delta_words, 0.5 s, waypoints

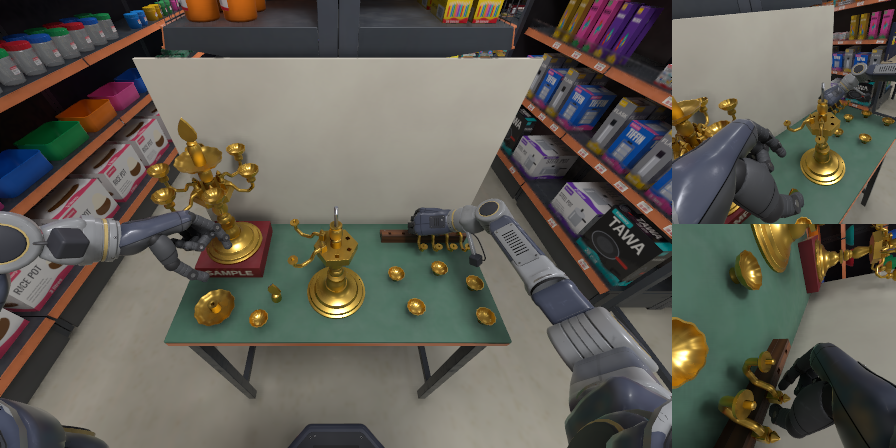R 254 618 551, -1 79 61, -100 -1 0, 9, tips 15 29 124, 15 64 125, 7 43 74, -10 40 66, -22 39 59. L -211 381 273, 52 85 -6, -40 18 -90, 32, tips 15 -14 124, 15 -79 125, 6 -43 74, -10 -40 66, -21 -39 59. Base. Head 0 47. Camera 673, 0 73 68, 100 0 0

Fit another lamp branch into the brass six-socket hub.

R down 4 close 9t500505500i501491500m500500500r500500500l500500500 L left 1 open 1t500500500i500500500m500500500r500499499l500500499 B500500500
